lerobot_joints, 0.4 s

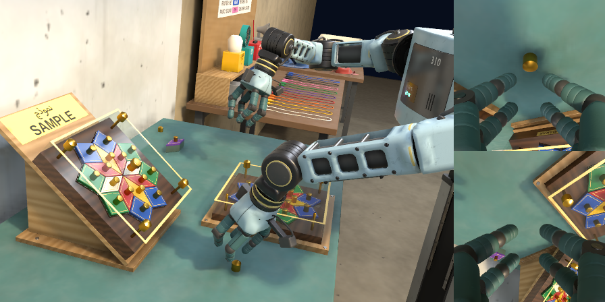R joints 60 61 -58 119 -110 78 114, 496 -192 173, 37 21 -91, -50 87 0, 21, tips 19 -19 131, 19 18 131, -19 19 131, -19 -19 131. L joints 93 56 -117 95 -83 41 74, 540 228 49, 27 -33 -91, 77 64 0, 26, tips 18 21 131, 19 -21 131, -19 -21 131, -19 21 131. Torso joints 714. Base. Camera 659 967 522, -11 -93 -36, -99 8 10
{"right_j1.pos": 60.5, "right_j2.pos": 60.7, "right_j3.pos": -58.3, "right_j4.pos": 119.4, "right_j5.pos": -109.8, "right_j6.pos": 78.2, "right_j7.pos": 113.6, "right_grip.pos": 19, "right_thumb_x.pos": 18.6, "right_thumb_y.pos": -19.2, "right_thumb_z.pos": 130.6, "right_index_x.pos": 18.6, "right_index_y.pos": 18.4, "right_index_z.pos": 130.6, "right_middle_x.pos": -18.6, "right_middle_y.pos": 18.7, "right_middle_z.pos": 131.1, "right_ring_x.pos": -18.6, "right_ring_y.pos": -19.1, "right_ring_z.pos": 131.3, "left_j1.pos": 92.8, "left_j2.pos": 56.1, "left_j3.pos": -117.1, "left_j4.pos": 94.9, "left_j5.pos": -83.1, "left_j6.pos": 40.6, "left_j7.pos": 74.0, "left_grip.pos": 23, "left_thumb_x.pos": 18.2, "left_thumb_y.pos": 20.9, "left_thumb_z.pos": 131.0, "left_index_x.pos": 18.6, "left_index_y.pos": -21.1, "left_index_z.pos": 131.1, "left_middle_x.pos": -18.6, "left_middle_y.pos": -20.9, "left_middle_z.pos": 130.9, "left_ring_x.pos": -18.6, "left_ring_y.pos": 20.8, "left_ring_z.pos": 131.1, "t1.pos": 713.6, "forward.pos": 0.0, "left.pos": 0.0, "turn_left.pos": 0.0}

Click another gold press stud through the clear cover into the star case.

{"right_j1.pos": 60.5, "right_j2.pos": 60.7, "right_j3.pos": -58.3, "right_j4.pos": 119.4, "right_j5.pos": -109.8, "right_j6.pos": 78.2, "right_j7.pos": 113.6, "right_grip.pos": 19, "right_thumb_x.pos": 18.6, "right_thumb_y.pos": -18.9, "right_thumb_z.pos": 130.4, "right_index_x.pos": 18.6, "right_index_y.pos": 18.5, "right_index_z.pos": 130.6, "right_middle_x.pos": -18.6, "right_middle_y.pos": 19.0, "right_middle_z.pos": 131.2, "right_ring_x.pos": -18.6, "right_ring_y.pos": -19.2, "right_ring_z.pos": 131.3, "left_j1.pos": 89.8, "left_j2.pos": 54.6, "left_j3.pos": -117.4, "left_j4.pos": 92.7, "left_j5.pos": -83.5, "left_j6.pos": 37.9, "left_j7.pos": 73.3, "left_grip.pos": 23, "left_thumb_x.pos": 18.2, "left_thumb_y.pos": 21.0, "left_thumb_z.pos": 131.0, "left_index_x.pos": 18.6, "left_index_y.pos": -21.2, "left_index_z.pos": 131.1, "left_middle_x.pos": -18.6, "left_middle_y.pos": -21.0, "left_middle_z.pos": 130.8, "left_ring_x.pos": -18.6, "left_ring_y.pos": 21.5, "left_ring_z.pos": 131.1, "t1.pos": 713.6, "forward.pos": -0.1, "left.pos": 0.0, "turn_left.pos": 0.0}
